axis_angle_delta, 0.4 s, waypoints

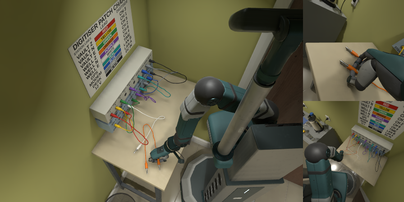R -7 451 848, -7 0 -100, -2 100 0, 2, tips 18 34 106, 19 58 108, 7 44 68. Base. Camera -418 452 2004, 57 2 -82, -3 -100 -4

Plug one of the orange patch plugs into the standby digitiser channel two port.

position: -0.2 0.1 -0.1; rotation: 0.08 0.59 -0.80 15.8; gripper: 0.0; thumb: 0.0 0.3 -0.2; index: 0.0 -0.4 -0.3; middle: 0.0 0.0 -0.4
